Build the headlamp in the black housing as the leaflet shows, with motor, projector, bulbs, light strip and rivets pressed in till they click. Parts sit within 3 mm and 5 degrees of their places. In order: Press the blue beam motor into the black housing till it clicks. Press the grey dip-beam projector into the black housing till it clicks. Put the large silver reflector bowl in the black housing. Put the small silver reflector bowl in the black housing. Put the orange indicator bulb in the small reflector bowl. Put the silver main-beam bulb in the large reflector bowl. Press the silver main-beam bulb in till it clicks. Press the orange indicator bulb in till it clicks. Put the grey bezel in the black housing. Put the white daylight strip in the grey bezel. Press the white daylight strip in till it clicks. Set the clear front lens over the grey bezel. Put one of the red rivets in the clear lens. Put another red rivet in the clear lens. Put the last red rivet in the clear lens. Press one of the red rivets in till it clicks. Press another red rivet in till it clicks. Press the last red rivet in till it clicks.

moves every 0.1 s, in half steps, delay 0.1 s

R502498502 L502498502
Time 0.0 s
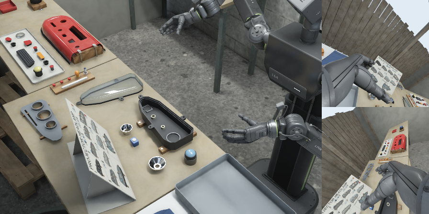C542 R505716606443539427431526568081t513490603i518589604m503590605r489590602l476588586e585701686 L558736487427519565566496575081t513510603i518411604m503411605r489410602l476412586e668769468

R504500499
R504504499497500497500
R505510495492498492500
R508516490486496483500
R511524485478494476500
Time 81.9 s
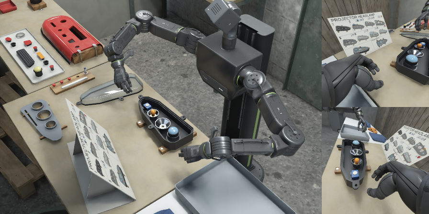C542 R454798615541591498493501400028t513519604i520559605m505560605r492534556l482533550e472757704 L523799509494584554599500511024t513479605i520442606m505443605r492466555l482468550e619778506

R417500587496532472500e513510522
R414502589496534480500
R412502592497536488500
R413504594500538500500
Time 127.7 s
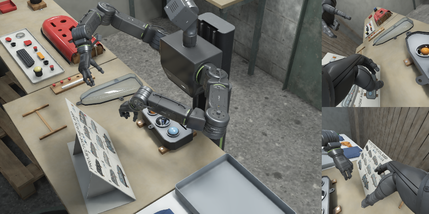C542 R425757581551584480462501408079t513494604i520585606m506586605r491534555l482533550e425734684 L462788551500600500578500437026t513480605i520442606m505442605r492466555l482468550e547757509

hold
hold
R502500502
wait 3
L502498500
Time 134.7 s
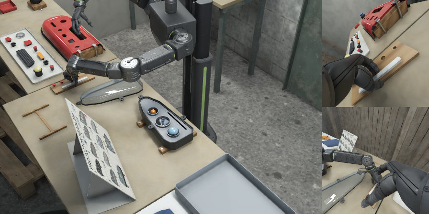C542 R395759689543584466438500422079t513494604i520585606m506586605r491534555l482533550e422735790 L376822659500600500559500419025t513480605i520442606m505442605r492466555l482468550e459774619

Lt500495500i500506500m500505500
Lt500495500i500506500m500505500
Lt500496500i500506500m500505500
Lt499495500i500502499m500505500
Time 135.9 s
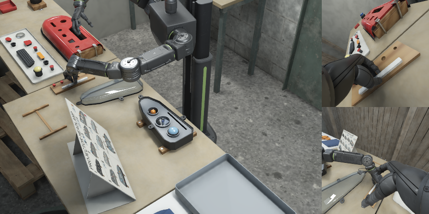C542 R395759689543584466438500422079t513494604i520585606m506586605r491534555l482533550e422735790 L376822659500600500559500419008t513471604i520451606m505451605r492466552l483468547e459773619

hold
Lr500500498l500500498
L504488499
L504476499r500500498l500499498
L505464497500496500500
L508454492500492500500e508474488
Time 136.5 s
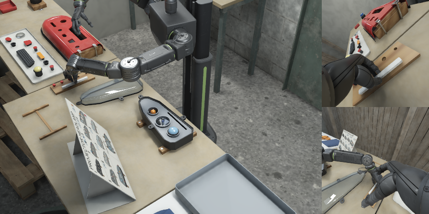C542 R395759689543584466438500422079t513494604i520585606m506586605r491534555l482533550e422735790 L376821659500600500559500419008t513471604i520451606m505451605r492467549l482467544e459773618

L519442473500484500500e520462469
L533432454502476500500i499507498r500499499l500499499e539456448
L546428432502468500500e558452431
L555434418500464500500
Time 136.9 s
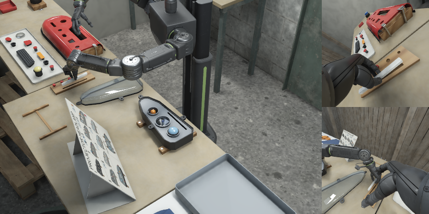C542 R395759689543584466438500422079t513494604i520585606m506586605r491534555l482533550e422735790 L378811655500600500566500425008t513471604i520451606m505451605r492466548l482466543e463766613

L560442411500460500500
L560450411500458500500r499499499l500499500
L560456411500458498500
L560460411500458498500e578472454
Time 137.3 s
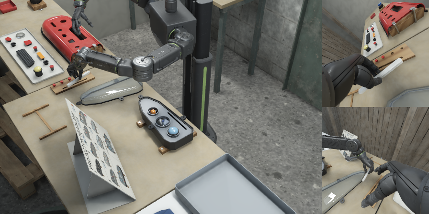C542 R396759689543584466438500422079t513494604i520585606m506586605r491534555l482533550e422735790 L388800640499600500582501443008t513471604i520451606m505451605r492466547l482466543e476759600

L560462411500458498500e577474460
L560466411500458500500e578480464
L561468408500458500500e575484469
L563470406500458498500
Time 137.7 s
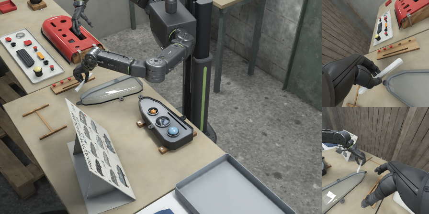C542 R395759689543584466438500422079t513494604i520585606m506586605r491534555l482533550e422735790 L399794624500600500594500466008t513471604i520451606m505451605r491465547l482465543e491755592

L565472405500458498500
L564474403500460498500
L564478403500462500500
L561484408500466500500
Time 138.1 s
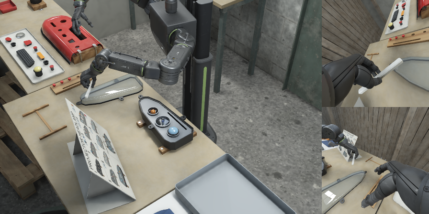C542 R396759689543584466438500422079t513494604i520585606m506586605r491534555l482533550e422735790 L410789607500600500600500492008t513471604i520451606m505451605r491465547l482465543e506754587

L549496427500474498500
L536506449500482498500
L519508473498490498500
hold
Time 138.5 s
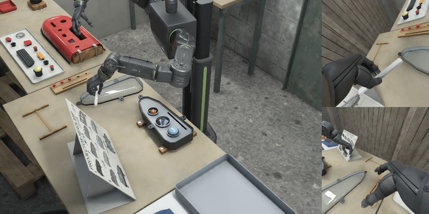C542 R396759689543584466438500422079t513494604i520585606m506586605r491534555l482533550e422735790 L419788592500600501600500509008t513471604i520451606m505451605r491465547l482465543e516756585

hold
hold
L502498502500500500500
hold
B499500505
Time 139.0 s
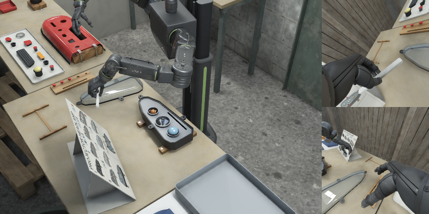C542 R396759689543584466438500422079t513494604i520585606m506586605r491534555l482533550e422735790 L420788591501600500599499511008t513471604i520451606m505451605r491465547l482465543e517756585

B495500518
B491499536
Lt502489497r500499500 B487498550
B485497558
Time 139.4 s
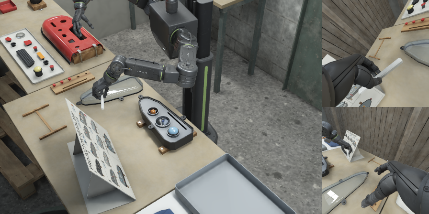C542 R398759683545583468442501418079t513494604i520585606m506586605r491534555l482533550e419735785 L429789586501600500599499517008t513471604i520451606m505451605r491465547l482465543e526756586

B485497559
B487497552
B490498538
B495499520
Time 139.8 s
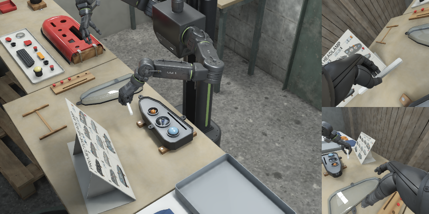C542 R412759666549584477457500410079t513494604i520585606m506586605r491534555l482533550e414735770 L459788576500600500594500534008t513471605i520451606m505451605r491464547l482465543e554756592

B497500511
B495501519
B490502536
B485502551
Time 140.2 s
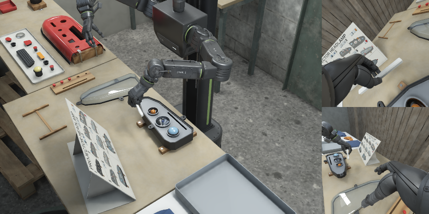C542 R416760661551583480462501407079t513494604i520585606m506586605r491534555l482533550e413735765 L468789574501600500592499539008t513471605i520451606m505451605r491464547l482465543e563756595

B482501559
B483501558
B486501550
B490501536
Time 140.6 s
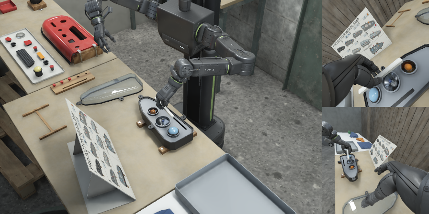C542 R436759647553584489479500402079t513494604i520585606m506586605r491534555l482533550e414735749 L501788570500600500584500554008t513471605i520451606m505451605r491464547l482465543e590756607

B495501519
hold
hold
hold
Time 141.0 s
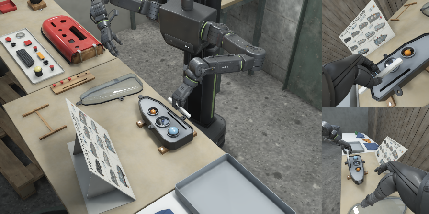C542 R443759642554584492485501401079t513494604i520585606m506586605r491534555l482533550e415735742 L514788570500600500580500560008t513471605i520451606m505451605r491464547l482465543e600756613

hold
hold
hold
hold
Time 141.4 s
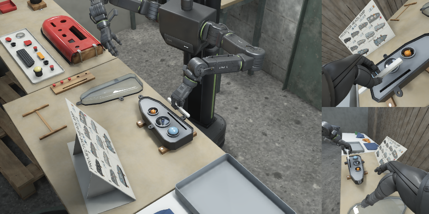C542 R443759642554584492485500401079t513494604i520585606m506586605r491534555l482533550e415735742 L514788570500600500580499560008t513471605i520451606m505451605r491464547l482465543e600756613

L493498516
L487502525
L489528523
L494556510498502500500
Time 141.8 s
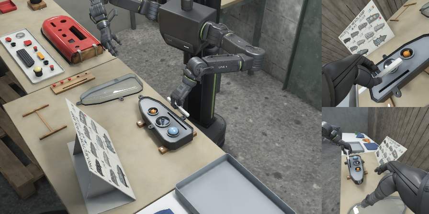C542 R443759642554584492485500401079t513494604i520585606m506586605r491534555l482533550e415735742 L512789571501600500580499560008t513471605i520451606m505451605r491464547l482465543e600756613

L499568496
L502562491
L505542493500500502500
L503526497
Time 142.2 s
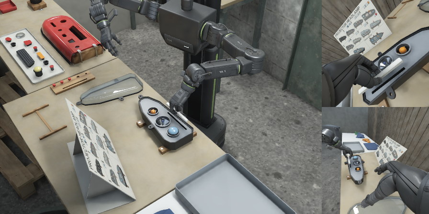C542 R443759642554584492485500401079t513494604i520585606m506586605r491534555l482533550e415735742 L512799572501600500581500559008t513471605i520451606m505451605r491464547l482465543e600760613

L502514502
L500506502
L500502502
hold
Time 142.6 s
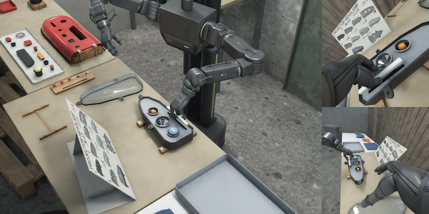C542 R443759642554584492485500401079t513494604i520585606m506586605r491534555l482533550e415735742 L512803571500600500581500559008t513471605i520451606m505451605r491464547l482465543e601761613

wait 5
L498498502
hold
L499498504
hold
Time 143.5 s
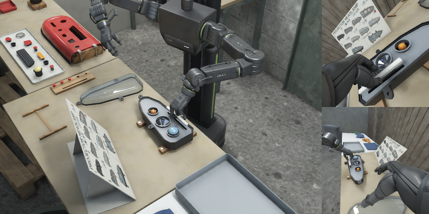C542 R443759642554584492485500401079t513494604i520585606m506586605r491534555l482533550e415735742 L512803571500600500581500559008t513471605i520451606m505451605r491464547l482465543e601761613

hold
L500498502
L500500502
L500506502502500500500
L500516502
L500520502502500500500
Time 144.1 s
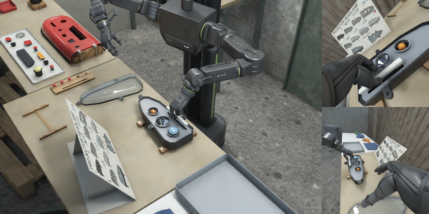C542 R443759642554584492485500401079t513494604i520585606m506586605r491534555l482533550e415735742 L512804571500600500581500559008t513471605i520451606m505451605r491464547l482465543e601761613

L500520502
L500514502
L500508502
L500506502
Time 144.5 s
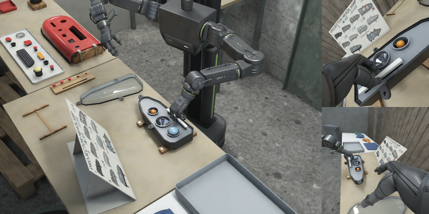C542 R443759642554584492485500401079t513494604i520585606m506586605r491534555l482533550e415735742 L512807571500600501581499559008t513471605i520451606m505451605r491464547l482465543e600762612

L500506502
L500506502
L500506502
hold
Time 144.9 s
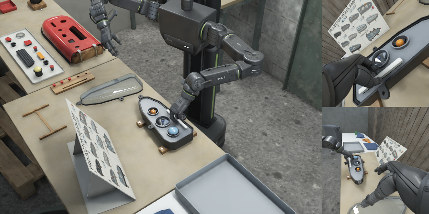C542 R443759642554584492485500401079t513494604i520585606m506586605r491534555l482533550e415735742 L512809571500600501581499559008t513471605i520451606m505451605r491464547l482465543e600762612

hold
hold
Lt502492497i500505498m500504498
Lt501497499i500502499m500501499
Lt500501500i500499500m500499500
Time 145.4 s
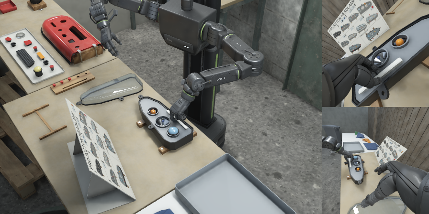C542 R443759642554584492485500401079t513494604i520585606m506586605r491534555l482533550e415735742 L512809571500600501581499559008t513471605i520451606m505451605r491464547l482465543e600763612

Lt500501500i499498500m500498500
Lt500502500i499498500m500498500
Lt500502500i499498500m500497500
Lt500504500i500496500m500496500
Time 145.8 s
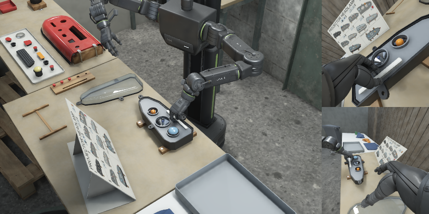C542 R443759642554584492485500401079t513494604i520585606m506586605r491534555l482533550e415735742 L512809571500600501581499559012t513473605i520449606m505449605r491464547l482465543e600763612

Lt500502500i500495500m500497500r500502502l500500502
Li500497500r500502505l500502504
hold
L501496504
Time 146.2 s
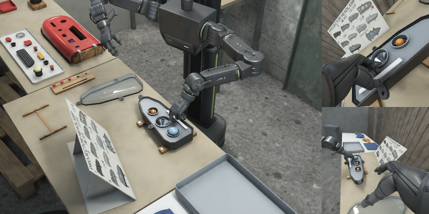C542 R443759642554584492485500401079t513494604i520585606m506586605r491534555l482533550e415735742 L512809571500600501581499559018t513476604i520445606m505445605r491466549l482465544e600763612

L503482503499504504500l501500501
L503468503496508509500r500500501l501500501
L505458503492516518500r500500502
L505456503489522525500l500500501
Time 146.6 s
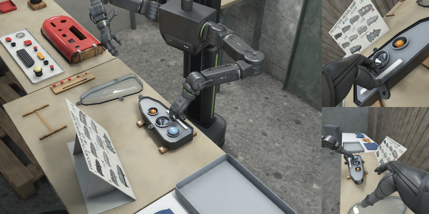C542 R443759642554584492485500401079t513494604i520585606m506586605r491534555l482533550e415735742 L512807571498600500582502557018t513476605i519445606m505445605r491466552l482467547e602762613

L508462500491524531500r500500502l500500501
L508468500491524531500t499500500r500500502l500500501
L508480500492522528500l500500501
L508492500495518522500l500500501
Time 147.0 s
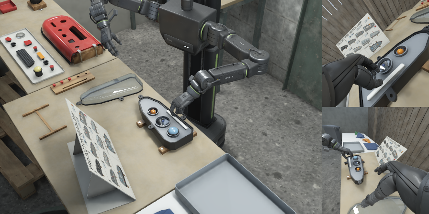C542 R443759642554584492485500401079t513494604i520585606m506586605r491534555l482533550e415735742 L512800571481598496587519545018t513476605i519445606m505445605r491466554l482467548e608764616

L506500499497510515500
L502502500498506509500
L500502502l501500501
L501500504500502502500
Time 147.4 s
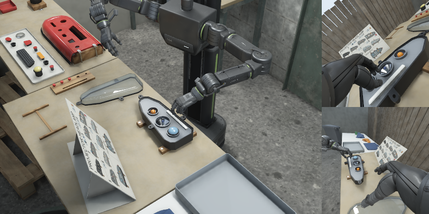C542 R443759642554584492485500401079t513494604i520585606m506586605r491534555l482533550e415735742 L513799570470595495588530537018t512476605i519445606m505445605r491466555l482467549e611765618

hold
hold
hold
hold
hold
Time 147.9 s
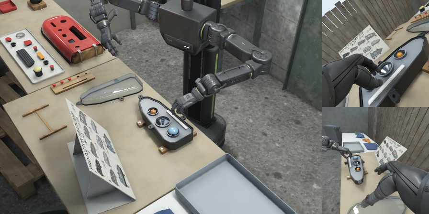C542 R443759642554584492485500401079t513494604i520585606m506586605r491534555l482533550e415735742 L513799571469595495588530536018t512476605i519445606m505445605r492466555l482467550e611765618

Lt504499500i501497500m500499500
Lt523488497i502479500m500489503r500500504l500501501
Lt539473487i503458493m500462502r499492529l499500513
Lt540458474i502447483m499446495r495457545l493484533
Lt520451464i501455476m498441481r493421528l485449532
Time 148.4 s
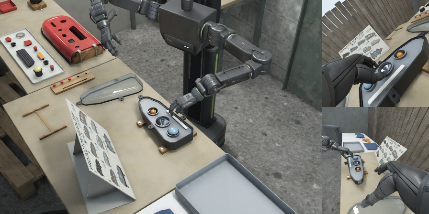C542 R443759642554584492485500401079t513494604i520585606m506586605r491534555l482533550e415735742 L513799571469595495588530536029t542461600i522417604m506423609r491466572l482468557e611765618

Lt499459468i500475483m498463481r495419500l484435513
Lt488475480i500489490m499482486r497448481l487447493
Lt491490493i499500500m500496496l495479491
Lt496504504i494518515m499517511r500502502l498494495
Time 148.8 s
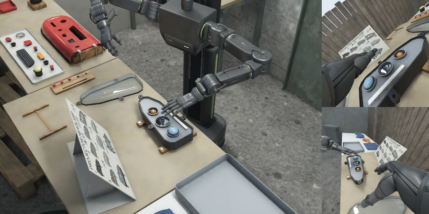C542 R443759642554584492485500401079t513494604i520585606m506586605r491534555l482533550e415735742 L513799571469595495588530536024t550415564i522382584m504376590r485382585l466404578e611765618

Lt496517510i491546524m499557514r502541518l502515508
Lt487529511i494568519m501582487r505577502l510549505
Lt477537503i498561507m502569465r506578470l515561485
Lt476533495i500538498m503535462r505548458l513548468
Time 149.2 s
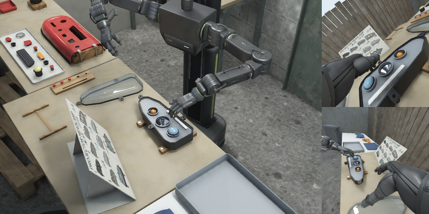C542 R443759642554584492485500401079t513494604i520585606m506586605r491534555l482533550e415735742 L513799571469595495588530536000t541433574i514434608m503445596r488437598l471434587e611765618

Lt482523494
Lt491511496i500506498m500502493
Lt495504498i500501500m500500495r500500495l501501495
L500508502498500500500i500501500r500500496l500500496
